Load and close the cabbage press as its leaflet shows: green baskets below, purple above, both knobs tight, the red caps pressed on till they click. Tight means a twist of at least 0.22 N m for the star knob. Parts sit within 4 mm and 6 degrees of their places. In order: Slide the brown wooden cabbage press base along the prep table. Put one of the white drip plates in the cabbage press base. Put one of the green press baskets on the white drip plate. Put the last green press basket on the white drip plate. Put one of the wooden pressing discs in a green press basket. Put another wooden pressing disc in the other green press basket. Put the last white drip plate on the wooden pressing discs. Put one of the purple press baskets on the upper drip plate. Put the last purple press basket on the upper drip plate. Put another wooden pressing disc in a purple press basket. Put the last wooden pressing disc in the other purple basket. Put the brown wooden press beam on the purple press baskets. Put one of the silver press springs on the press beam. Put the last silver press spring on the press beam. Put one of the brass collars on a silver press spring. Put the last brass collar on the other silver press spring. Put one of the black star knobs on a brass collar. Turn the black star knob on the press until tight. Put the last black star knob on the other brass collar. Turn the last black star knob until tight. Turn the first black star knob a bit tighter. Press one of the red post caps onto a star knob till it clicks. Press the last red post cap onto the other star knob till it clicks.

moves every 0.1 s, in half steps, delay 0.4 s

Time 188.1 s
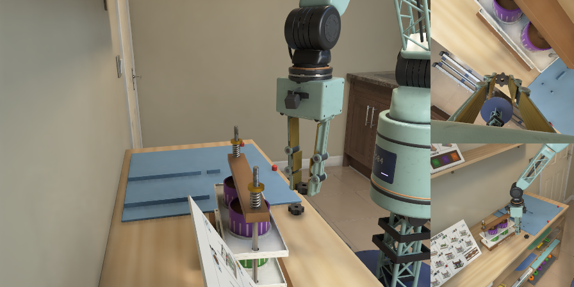C519 R545587438500600499430501571037e601415493

R467442514502464500500
R467444512502464500500
R467448512502462500500
R467452512502464500500
R465454510500464500500
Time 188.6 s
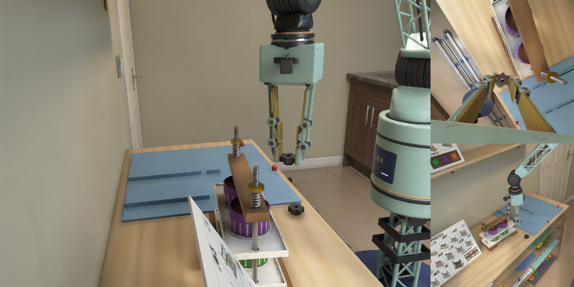C519 R536570442501600499409501542037e603409502

R465458508500464502500
R465462508500464502500
R463464507502464500500
R461468507502462500500
R464474503500462500500
